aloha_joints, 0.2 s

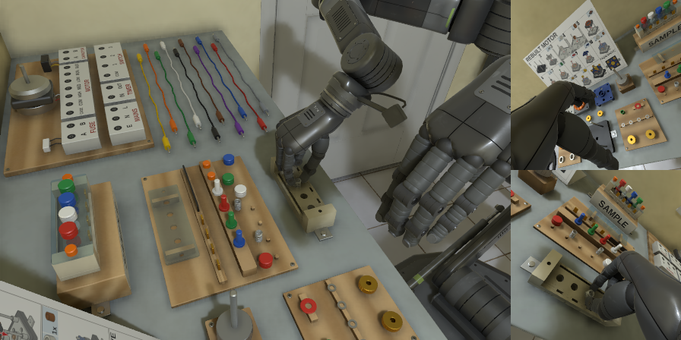R joints 107 61 -98 127 -128 78 -99, 493 -242 33, 4 -1 -100, 98 -17 4, 1, tips 15 34 125, 16 57 126, 7 44 69, -10 41 61, -21 40 55. L joints 115 17 -71 93 -111 103 -110, 531 12 240, 0 0 -100, -100 0 0, 96, tips 15 12 123, 21 -106 124, 4 -106 125, -13 -107 122, -28 -104 102. Torso joints 177. Camera 825 158 517, -39 -63 -67, -86 51 2
[2.003, 0.294, -1.232, 1.620, -1.937, 1.797, -1.921, 1.00, 0.015, 0.012, 0.123, 0.021, -0.106, 0.124, 0.004, -0.106, 0.125, -0.013, -0.107, 0.122, -0.028, -0.104, 0.102, 1.860, 1.072, -1.718, 2.215, -2.237, 1.354, -1.729, 0.01, 0.015, 0.034, 0.125, 0.016, 0.057, 0.126, 0.007, 0.044, 0.069, -0.010, 0.041, 0.061, -0.021, 0.040, 0.055, 0.177]

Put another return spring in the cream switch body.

[2.003, 0.294, -1.232, 1.620, -1.937, 1.797, -1.921, 1.00, 0.015, 0.012, 0.123, 0.021, -0.106, 0.124, 0.004, -0.106, 0.125, -0.013, -0.107, 0.122, -0.028, -0.104, 0.102, 1.860, 1.071, -1.718, 2.213, -2.236, 1.354, -1.730, 0.01, 0.015, 0.033, 0.124, 0.016, 0.058, 0.126, 0.007, 0.044, 0.069, -0.010, 0.040, 0.061, -0.020, 0.039, 0.056, 0.177]
